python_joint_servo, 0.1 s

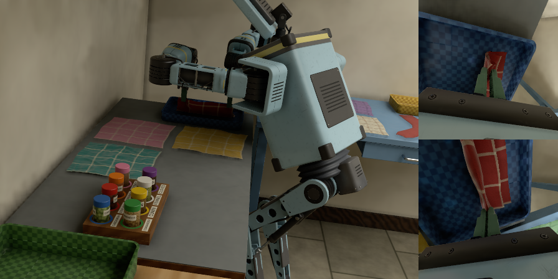R joints 137 11 -102 123 -85 89 -102, 355 -42 73, 13 -22 -97, 51 -82 25, 2. L joints 122 29 -90 102 -94 76 -76, 528 61 74, 14 -21 -97, 49 -83 25, 7. Torso joints 338. Base. Camera -827 1790 720, 53 -77 -35, -79 -60 11
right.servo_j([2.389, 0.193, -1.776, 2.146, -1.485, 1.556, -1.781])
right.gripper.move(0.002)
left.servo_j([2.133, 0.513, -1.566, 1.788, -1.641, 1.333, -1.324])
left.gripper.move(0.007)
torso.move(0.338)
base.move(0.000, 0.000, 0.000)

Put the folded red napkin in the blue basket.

right.servo_j([2.383, 0.111, -1.817, 2.124, -1.507, 1.553, -1.725])
right.gripper.move(0.003)
left.servo_j([2.093, 0.580, -1.570, 1.856, -1.687, 1.271, -1.318])
left.gripper.move(0.006)
